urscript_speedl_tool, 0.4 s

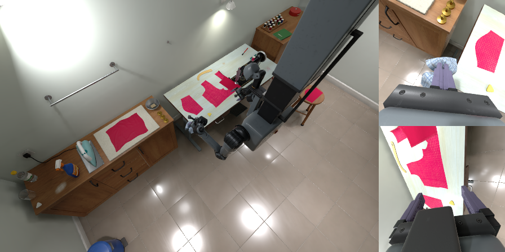R 408 1419 1117, -33 85 41, 57 53 -63, 94. L -32 1445 813, -49 81 32, 55 0 84, 3. Base. Camera 1604, -2 88 48, 100 3 0

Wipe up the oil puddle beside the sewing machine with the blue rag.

speedl(in_tool([0.000, 0.000, 0.000, 0.00, 0.00, 0.00]), a=5) # right
rq_move(0) # right
speedl(in_tool([0.000, 0.000, 0.000, 0.00, 0.00, 0.00]), a=5) # left
rq_move(255) # left
set_base([-0.038, -0.253, -0.007])
